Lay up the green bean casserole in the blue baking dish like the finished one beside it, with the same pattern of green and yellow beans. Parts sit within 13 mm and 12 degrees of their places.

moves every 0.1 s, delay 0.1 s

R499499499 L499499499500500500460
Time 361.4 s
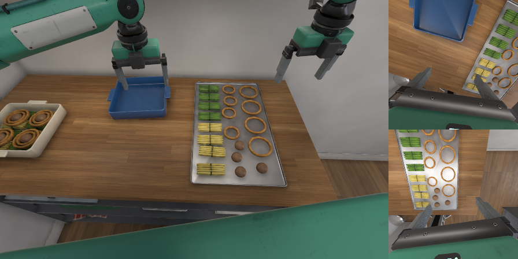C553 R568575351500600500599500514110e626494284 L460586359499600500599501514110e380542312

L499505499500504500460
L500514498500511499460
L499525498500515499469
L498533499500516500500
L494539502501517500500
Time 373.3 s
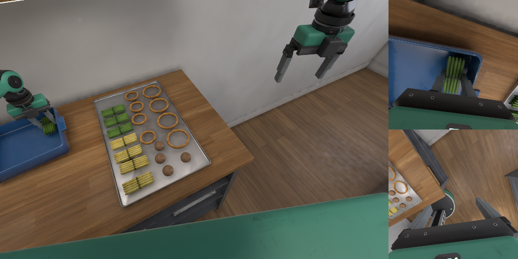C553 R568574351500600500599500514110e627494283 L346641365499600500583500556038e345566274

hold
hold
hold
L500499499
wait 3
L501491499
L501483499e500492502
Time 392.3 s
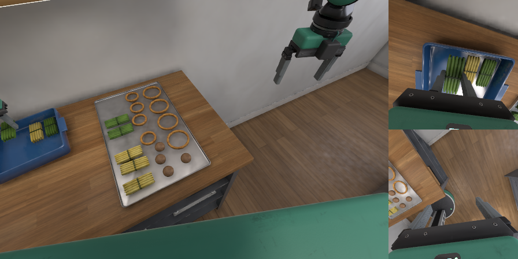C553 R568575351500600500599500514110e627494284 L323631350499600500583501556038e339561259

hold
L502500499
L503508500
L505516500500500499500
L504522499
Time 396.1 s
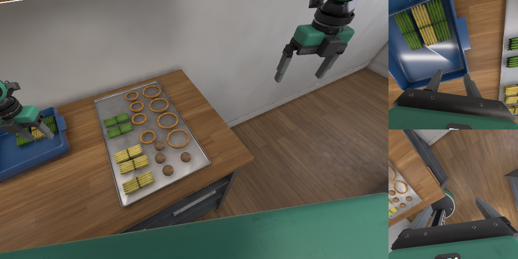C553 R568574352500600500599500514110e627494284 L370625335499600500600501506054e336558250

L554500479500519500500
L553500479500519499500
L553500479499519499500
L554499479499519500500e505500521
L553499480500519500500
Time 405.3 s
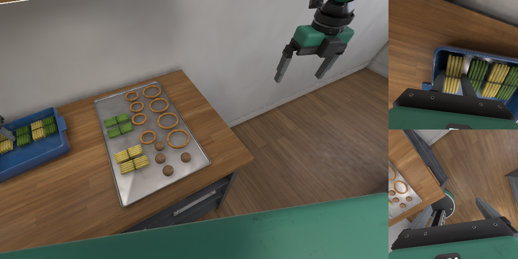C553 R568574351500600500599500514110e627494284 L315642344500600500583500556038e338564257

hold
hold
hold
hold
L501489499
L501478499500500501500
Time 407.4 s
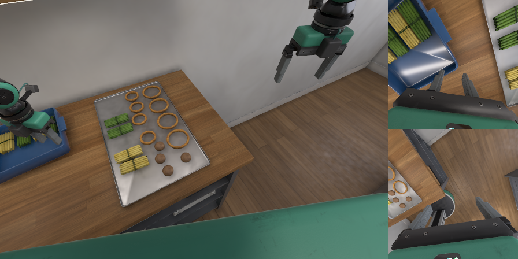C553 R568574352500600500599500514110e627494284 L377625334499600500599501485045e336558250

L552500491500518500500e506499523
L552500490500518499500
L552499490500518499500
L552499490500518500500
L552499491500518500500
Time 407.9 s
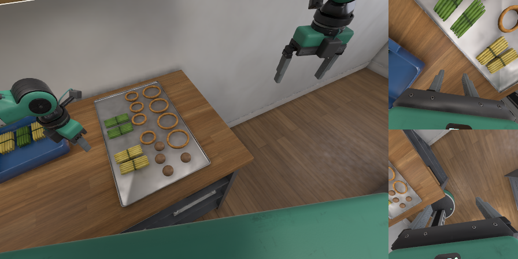C553 R568575352500600500599500514110e627494284 L405625329499600500588501453045e339559262

L553500490500518500500
L553500490500518499500e521503539
L552501490500518499500e522501539
L550503491500518500500e525504540
L544509492500518500500e525507536
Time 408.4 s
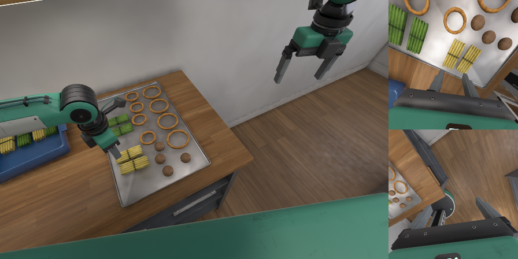C553 R568575351500600500599500514110e627494284 L435626324499600501565501424045e352561286

L535514493499517499500
L522517495499517499500
L511516497500517500500
L503511498501511500500
L501505498
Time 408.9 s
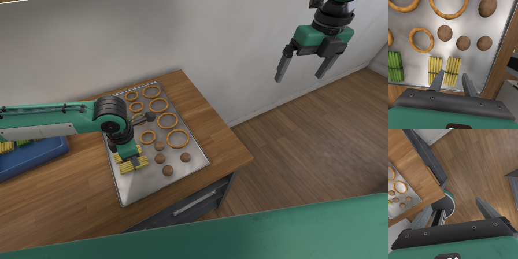C553 R568574351500600500599500514110e626494284 L446633322499600500541500409045e359565294

L500501499
hold
hold
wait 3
L498500498
hold
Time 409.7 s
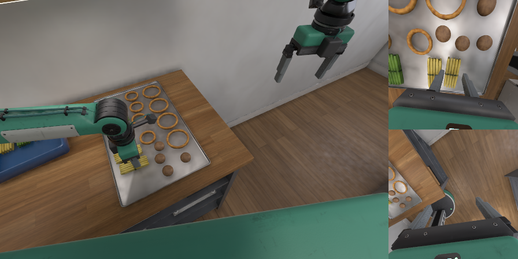C553 R568574351500600500599500514110e626494284 L446634322499600501540501408045e359566294

hold
hold
L501506500
L502512501499499499500
L502513501
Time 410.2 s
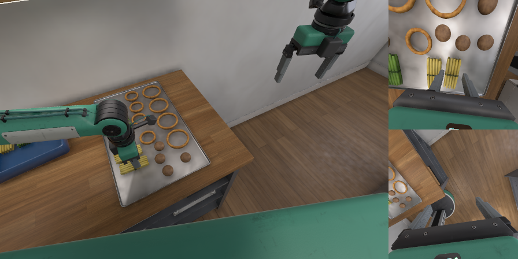C553 R568574351500600500599500514110e626494284 L446636322499600500540500408045e359566294

L500510500
L500505498
hold
hold
hold
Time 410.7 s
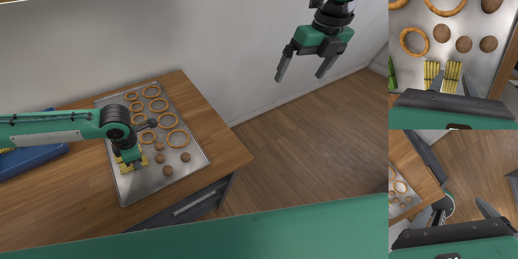C553 R568574351500600500599500514110e626494284 L446640322500600499541500409045e360569294

L500503499
L500507499500500500497
L499509499
L499508499500500500497
hold
L500501499500500500497
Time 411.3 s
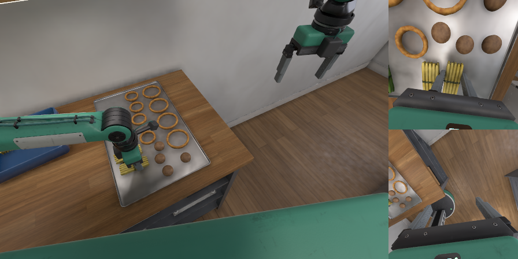C553 R568574351500600500599500514110e626494284 L446643322500600499541499409040e360571294

hold
hold
L500493500
L500486500501500500500
L498478499
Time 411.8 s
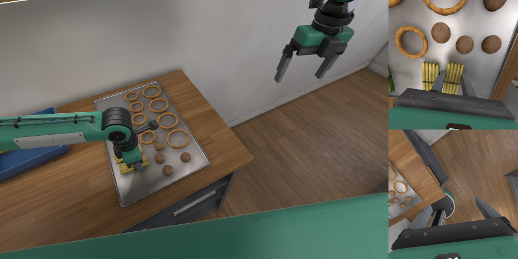C553 R568574351500600500599500514110e627494284 L446641322500600500541500409038e360570294

L496473499500499500500e495483498
L489470502500493500500
L481471505500486500500
L473478506500482500500
L468485508500482500500
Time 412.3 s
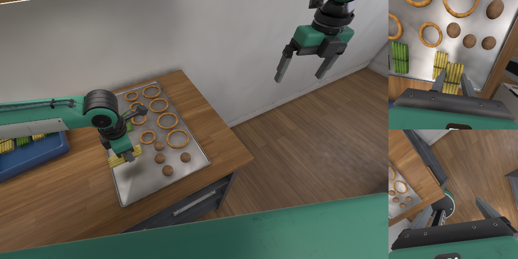C553 R568574351500600500599500514110e626494284 L439627324500600500556500417038e354562289

L465491508500482500500
L464495509500482500500
L464498509500482500500
L464499509500482501500e488497479
L464500509500482501500e489496480
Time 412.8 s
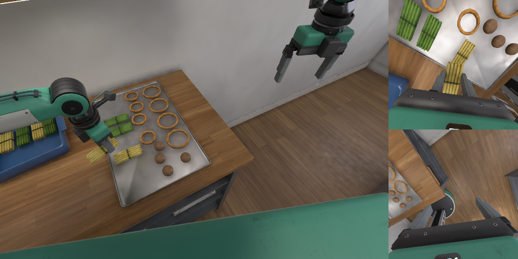C553 R568574351500600500599500514110e627494284 L422625329500600500578500438038e347561278

L464499509500482500500e490497480
L464499509500483500500e491499481
L464499509500483500500e494498485
L465499509500482501500
L465499509501482501500
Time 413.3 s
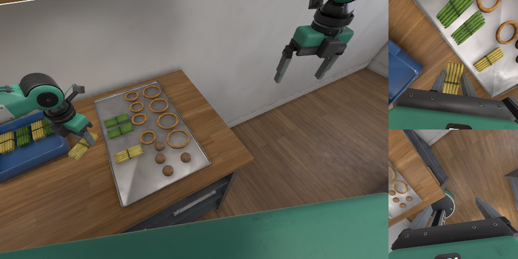C553 R568575351500600500599500514110e627494284 L403625334500600500594499467038e341559267

L465499509501482500500
L464499508500482500500
L464499508500482500500
L464499509500482500500
L465499509500483501500
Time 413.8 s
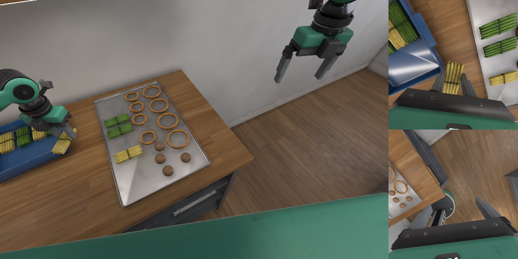C553 R568575351500600500599500514110e627494284 L381625340501600500600499503038e338559258

L465499509500483501500
L465500509500482500500
L466502509500482500500e500497501
L470504508501482501500
L475505506501482501500
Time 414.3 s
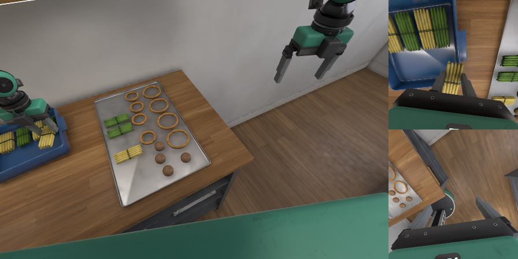C553 R568575351500600500599500514110e627494284 L364626345500600500595500533038e338559257

L482507504500483500500
L489508502500484500500
L496506500500490500500
L500502500
hold
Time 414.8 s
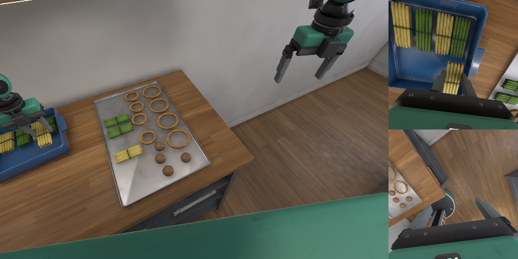C553 R568574351500600500599500514110e627494284 L357630347500600500583500555038e338560257

L501499499
hold
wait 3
L501498499500499500500
hold
hold
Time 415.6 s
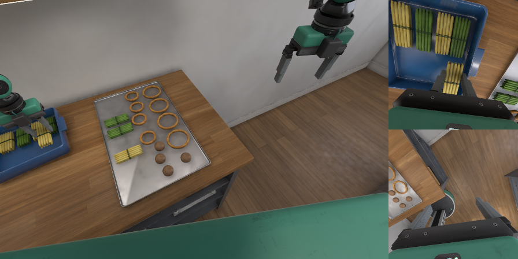C553 R568574351500600500599500514110e627494284 L358630347500600500583500556038e338560257

hold
L501507499
L502515499500500501500
L501519499
L501518499
L501516499
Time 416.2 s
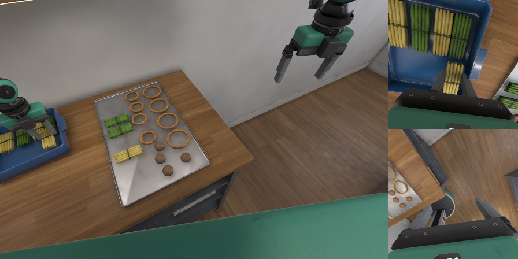C553 R568574351500600500599500514110e627494284 L358635347499600500583501556038e338562258

L501513498
L500509499
L500506499501500500504
hold
hold
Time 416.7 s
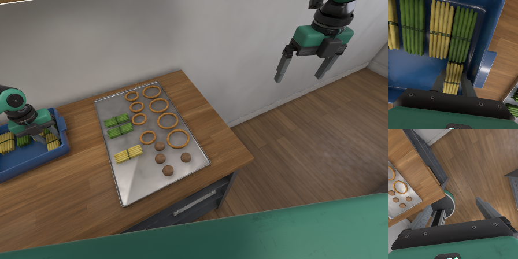C553 R568574351500600500599500514110e627494284 L358642347500600500583500556038e339564259

hold
hold
hold
hold
L501494499
L501488499
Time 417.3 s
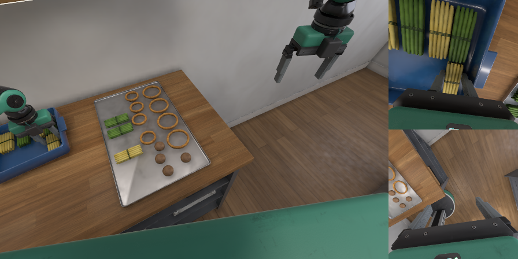C553 R568574351500600500599500514110e627494284 L358642347500600501583500556042e339564258

L500481499
L501477499
L503474501e500492502
L507473503500498500508e501491505
L515478506500492500500e503493511
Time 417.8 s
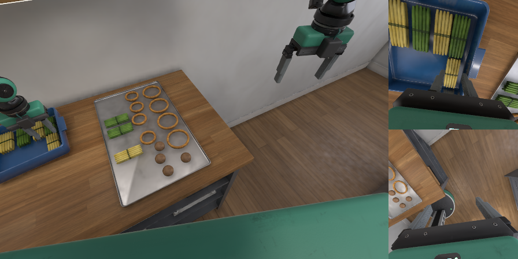C553 R568574351500600500599500514110e627494284 L359630348500600501582500557050e338560258

L522484509499486500500
L525490511499483500500
L527493511500482500500
L527496511500482500500
L527497512500482500500
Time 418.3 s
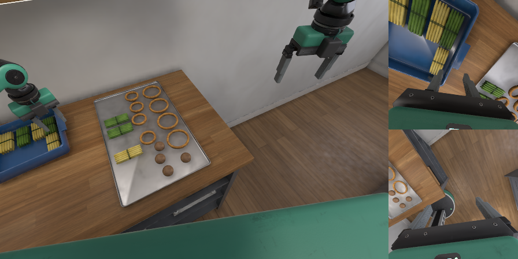C553 R568574351500600500599500514110e627494284 L372625353499600500562501579050e341559266

L527499512500482500500
L527499512500482500500
L527499511500482500500e511500522
L527499511501482500500e511499521
L527499512501483500500e512501521
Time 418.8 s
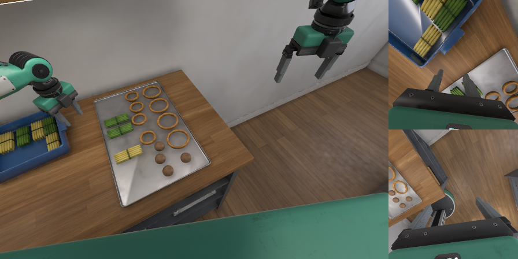C553 R568574351500600500599500514110e627494284 L386625360499600500532501595050e346560277

L527499512500483500500e514502523
L527499511500482500500e514502522
L527500511500482499500e514502521
L527501511500482499500
L527501512500482500500
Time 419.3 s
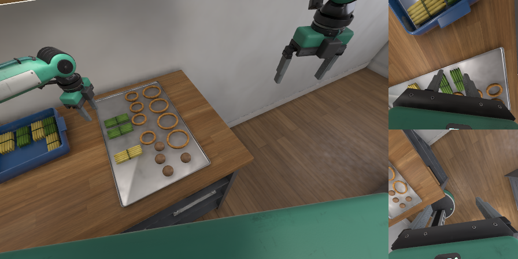C553 R568575351500600500599500514110e627494284 L399625366500600499503501600050e352560286

L526505511501482500500
L524508511501482500500
L519512508500483500500
L514514505500483500500
L508513502500482500500
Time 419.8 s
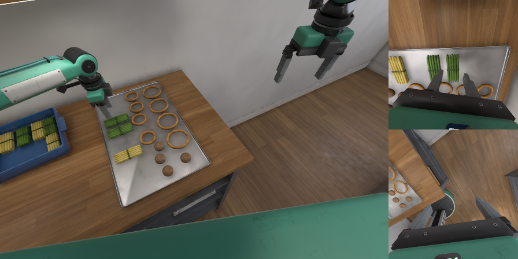C553 R568575351500600500599500514110e627494283 L411630372500600499470501595050e359563295

L504510500500483500500e505503505
L501506500500490500500
L500502500
hold
L500499499501500500500
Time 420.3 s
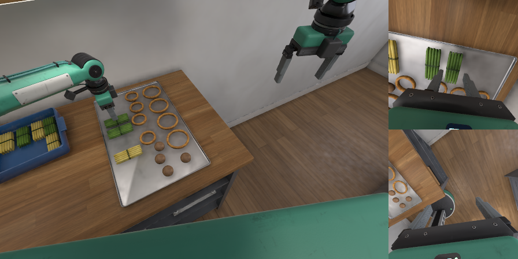C553 R568575351500600500599500514110e627494283 L413634373500600499452501588050e362565297

hold
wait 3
L499500498
hold
hold
hold
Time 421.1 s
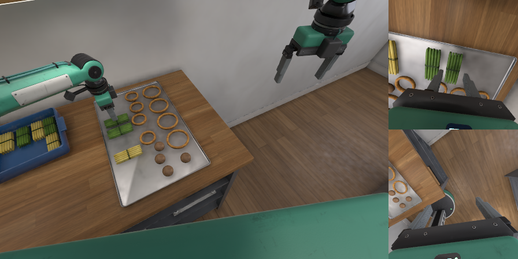C553 R568575351500600500599500514110e627494283 L413634373500600500452500588050e361565297

L500507499
L500516499500500500497
L500519498
L500517499500500500497
L499513499
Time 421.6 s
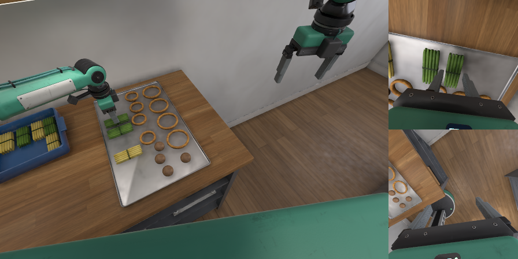C553 R568575351500600500599500514110e627494283 L413640373500600500452500588047e362568297

L500508499500500500497
L500504498
L500501499500500500497
hold
L500499499
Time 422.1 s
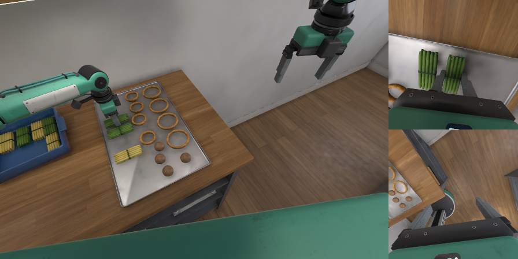C553 R568575351500600500599500514110e627494283 L413644373500600499452500588039e362570297

L500498499501500500497
L500492499
L499485499500500500496
L499477498500500500509
L497473497500502500500e496486498
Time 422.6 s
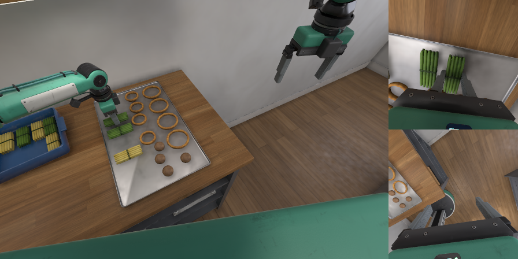C553 R568575351500600500599500514110e627494283 L413641373500600500452500588037e362569297

L491470494500508500509
L485471490500514500500
L477477486500517500500
L473483484500518500500
L470490482500518500500
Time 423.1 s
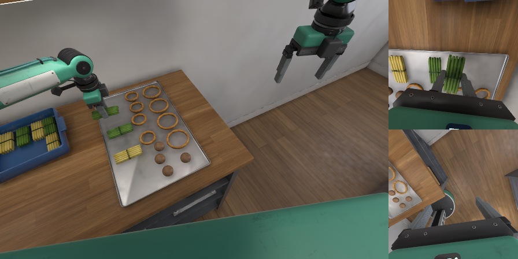C553 R568575351500600500599500514110e627494283 L406627369500600500468499595038e356562291

L469495481500518500500
L468498480500518500500e484495476
L469499481500517500500
L469499481500517500500
L468499481500518500500
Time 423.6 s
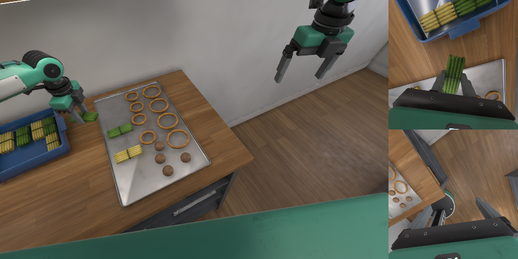C553 R568574351500600500599500514110e627494284 L390625359500600501501499600038e347560278

L468499481500518500500
L469499481500518500500
L469499481500518501500
L469499481500517501500
L469499481500517500500
